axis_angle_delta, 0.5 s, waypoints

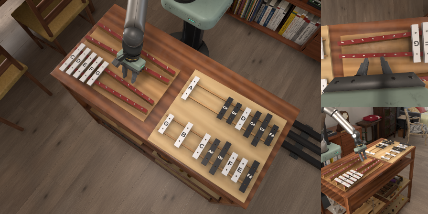R 600 90 953, 34 1 -94, 3 -100 0, 35. Base. Camera 900 503 1942, -26 -21 -94, -59 81 -2

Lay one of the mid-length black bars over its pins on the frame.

position: -6.4 19.2 0.0; rotation: 0.49 0.87 0.05 0.1
